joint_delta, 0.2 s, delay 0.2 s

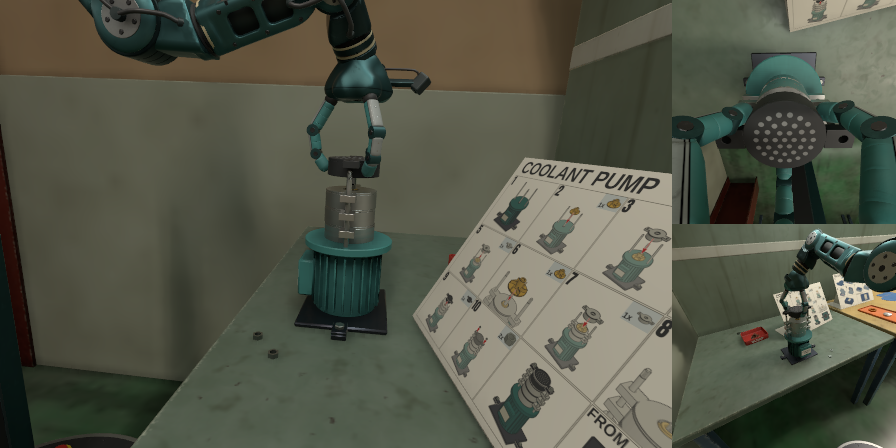R joints 5 34 76 34 -87 126, 599 13 243, 0 0 -100, -59 -81 0, 73, tips 0 -44 152, 39 23 152, -39 23 152. Torso joints 806. Base. Camera 580 -582 287, -1 97 -23, 100 2 5

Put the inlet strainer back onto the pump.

R499492488499519494485t500517497i479487495m521487495 B500500500
